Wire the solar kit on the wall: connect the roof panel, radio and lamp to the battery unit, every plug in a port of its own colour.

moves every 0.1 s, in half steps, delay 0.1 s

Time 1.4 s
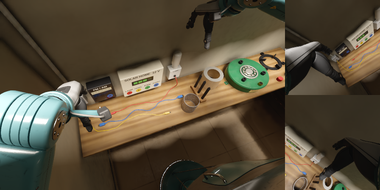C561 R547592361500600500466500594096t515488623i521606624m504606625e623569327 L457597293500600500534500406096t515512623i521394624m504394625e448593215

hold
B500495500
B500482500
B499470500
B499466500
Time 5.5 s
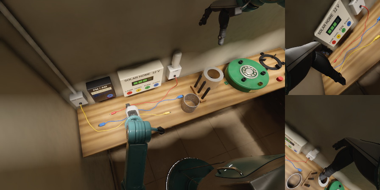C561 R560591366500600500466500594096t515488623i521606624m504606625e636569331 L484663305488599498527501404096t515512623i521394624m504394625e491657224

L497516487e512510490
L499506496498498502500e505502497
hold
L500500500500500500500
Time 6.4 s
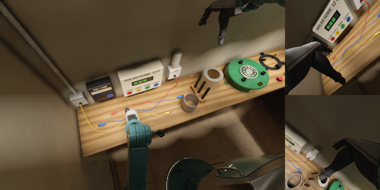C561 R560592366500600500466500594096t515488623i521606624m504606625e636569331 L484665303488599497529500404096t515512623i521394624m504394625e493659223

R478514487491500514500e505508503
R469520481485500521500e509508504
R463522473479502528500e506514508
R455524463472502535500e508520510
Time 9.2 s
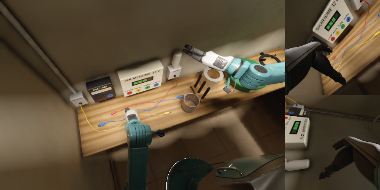C561 R558625363474557578417446512096t515488623i521606624m504606625e663618334 L484665303488599497529500404096t515512623i521394624m504394625e493659223

R577610466421552507500e512522490
R577598458432552503500e512522490
R576586453443550499500e510520492
R572572455452546495500e508516492
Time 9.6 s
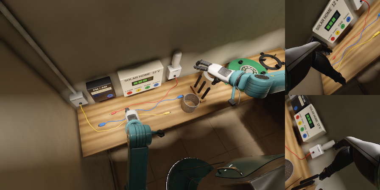C561 R575649353493590542435464567096t515488623i521606624m504606625e666623332 L484665303488599497529500404096t515512623i521394624m504394625e493659223

R567558456459542493500e508514494
R561546458467538493500e506512493
R551536462475532492500e505510495
R544528469481526492500e503508495
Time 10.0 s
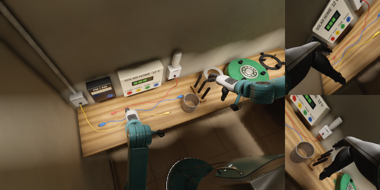C561 R589661343505599515458488590096t515488623i521606624m504606625e668625330 L484665303488599497529500404096t515512623i521394624m504394625e493659223

R534520477485520493500e503506497
R524512483489514493500
R515508489493508496500
hold
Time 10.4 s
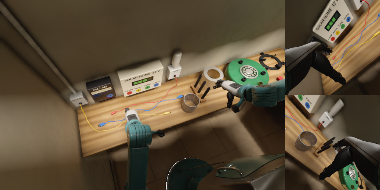C561 R596665338511599504470499595096t515488623i521606624m504606625e669627329 L484665303488599497529500404096t515512623i521394624m504394625e493659223

hold
hold
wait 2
B504507498
B512518494
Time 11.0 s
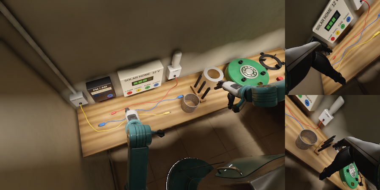C561 R596665337511599504471500596096t515488623i521606624m504606625e668627329 L484665303488599497529500404096t515512623i521394624m504394625e492659223

B520531489
B526540486
B529544485
B529544485
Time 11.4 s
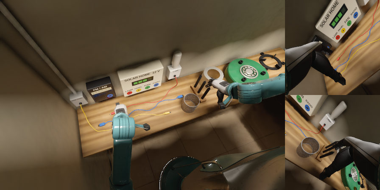C561 R581665342512599503474500597096t515488623i521606624m504606625e653627331 L467665312488599497525500403096t515512623i521394624m504394625e473659232

B525539486
B519530489
B511517494
hold
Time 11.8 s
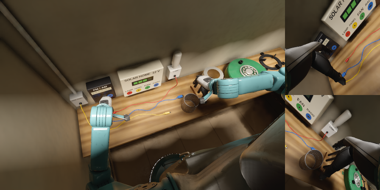C561 R568665346512599503478500597096t515488623i521606624m504606625e640627333 L453666321488599497522500402096t515512623i521394624m504394625e457659240

hold
hold
hold
hold
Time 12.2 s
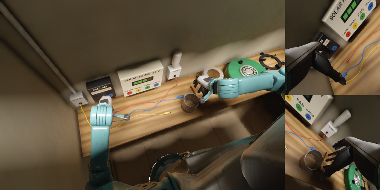C561 R569665346512599503478500597096t515488623i521606624m504606625e641627333 L455665320488599498522500402096t515512623i521394624m504394625e458659240

hold
hold
R470508489t500504501i500496501m500496500 L493512505500494500500t500496501i500504501m500504500
R435518479502500498500t500510501i500490501m500490500 L486526509502486498500t500490501i500510501m500510500
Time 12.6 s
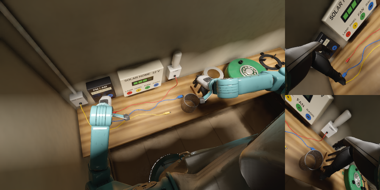C561 R567666345512599503478500597096t515489623i521604625m504605625e638628333 L454666321488599497523500403096t515511623i521396625m504395625e458659240

R409526469503500497500t500511501i500488501m500488500 L480544516505480497500t500489501i500512501m500512500
R399528465503500497500t500513500i500488500m500488500e385526503 L477558519505478497500t500487500i500512500m500512500
R399540465503500497500t500512500i500489500m500488500e389524492 L479568520502480498500t500488500i500511500m500512500
R409554469t500512500i500489500m500488500e403526482 L483572521502484498500t500488500i500511500m500512500
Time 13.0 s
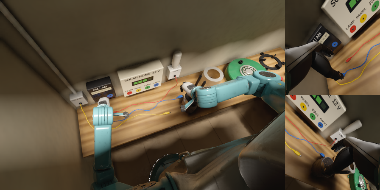C561 R547672339515599505478499597069t515505624i521588626m504590625e615633334 L450677325490600498538502407069t515495624i521412626m504410625e463662238

R428576474502500498500t500506500i500497500m500498500e432534474 L487576520502490500500t500494500i500503500m500502500
R453592483t501518498i500489499m500495499e458538470 L492574519502494500500t501482498i500511499m500505499
R475592492502498500500t500502500i500498500m500497500e483534474 L495560515t500498500i500502500m500503500
R493578496t500513498i500490499m500492499e499526479 L497544512t500487498i500510499m500508499
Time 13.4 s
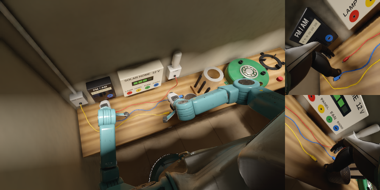C561 R535690335516599506478498597046t516519624i521578625m504582625e604640328 L448692329491600498542502409047t516481624i521422625m504418625e467665238

R500544498t499494500i500503500m500499500 L499524506t499506500i500497500m500501500
R502516500i500503500 Li500497500
Rt500492501m500502501 Lt500508501m500498501
hold
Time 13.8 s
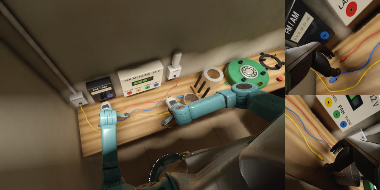C561 R535696335515599506477497597051t515514624i521580625m504581625e605642327 L448695329491600499542503409052t515486624i521420625m504419625e468665238

hold
R486522497500502500500t500504500i500497500m500497500 L510522519t500496500i500503500m500503500
R472546496t500510500i500491500m500492500 L519544535t500490500i500509500m500508500
R472552496t500513500i500488500m500488500 L517552535t500487500i500512500m500512500
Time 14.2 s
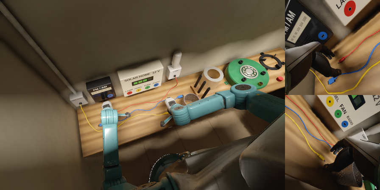C561 R533700335516599506478498598045t515517624i521577625m504578626e602644324 L449700333491600498542502409046t515483624i521423625m504422626e470666240

R482542498t500504500i500498500m500498500 L511544523t500495500i500502500m500502500
R493524496t501516496i500490498m500495498 L508528510t501483496i500510498m500506498
Rt500502500i500497500m500496500 Lt500498500i500503500m500504500
Rt501507499i500495499m500496499 Lt501493498i500506499m500504499
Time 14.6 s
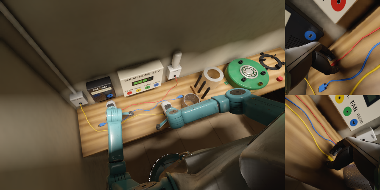C561 R530706334516599506478497598023t516530623i521567625m504570625e599646322 L451706336491600499542503409023t515470623i521434625m504431625e472666243

R500502502t502518494i499487496m500492498 Lt502482494i499513496m500508498
Rt503531487i499479492m500488496 Lt503476492i499517495m500510497
Rt502521491i500485495m500491497 Lt501488497i500508498m500506499
Rt501510497i500491498m500496500 Lt500499501i500503500m500501501
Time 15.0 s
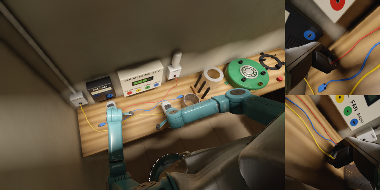C561 R530706334516599506478498598007t516540620i520561623m504563623e599646322 L451706336491600499542503409008t516461621i520439623m504437623e473667242

Rt500502500i500495499m500499500 Lt499507502i500498501m500498501
R500500500t500495502i500500501m500501501 Lt499508502i500497501m500497501
Rt500497501i500499500 Lt500502500i500499500m500499500
Rt501503499i500497499m500499500 Lt501491498i500506499m500504499
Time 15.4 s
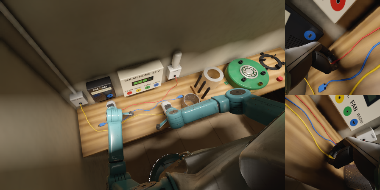C561 R530706334515599506478497598011t516535622i521560624m504563624e599646322 L451706336491600499542503409015t515466623i521438624m504435625e473667242

Rt500501500i500501500m500501500 Lt502485495i500511497m500507498
Rt500502500i500498500m500498500 Lt501487496
Li500510497
Lm500504499
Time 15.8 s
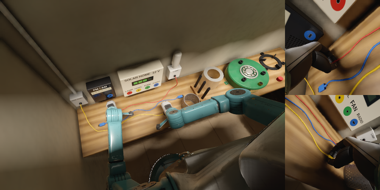C561 R530706334515599506478497598010t516536623i521560624m504562624e599646322 L451706336491600499542503409008t516462622i521441624m504439624e472667242

Rt500504499i500497499 Lt501488496
Rt500506498i500496499m500498499 Lt501487496m500505499
Rt500507498i500495499 Li499510497
Rt501507498i499494499m500497499
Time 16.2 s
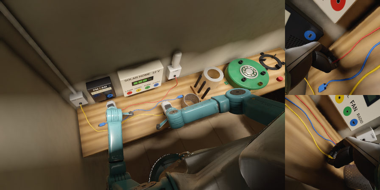C561 R530706334515599506478497598009t516537622i521559624m504562624e599646322 L451706336491600499542503409007t516462623i521441624m504439625e472667242

Rt501509497i499493498m500496499
Rt501511496i499492497 Lt501485495i499511496m501506498
Rt501513496i500491497m500496499
Rt501510497i500493498m500497499
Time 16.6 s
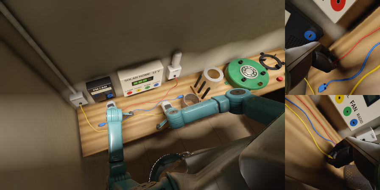C561 R530706334515599506478497598007t516537622i521559624m504561624e599646322 L451706336491600499542503409007t516463623i520441625m504440625e472667242

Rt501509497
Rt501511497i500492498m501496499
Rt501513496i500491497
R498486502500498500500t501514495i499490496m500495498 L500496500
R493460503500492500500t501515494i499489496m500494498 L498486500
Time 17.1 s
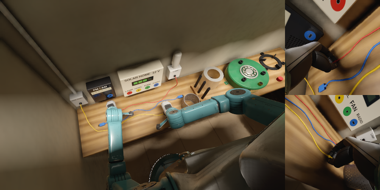C561 R530706334515599506478497597007t516537623i521559625m504561625e600646322 L451706336491600499542503409007t516463623i520441625m505440625e472667242

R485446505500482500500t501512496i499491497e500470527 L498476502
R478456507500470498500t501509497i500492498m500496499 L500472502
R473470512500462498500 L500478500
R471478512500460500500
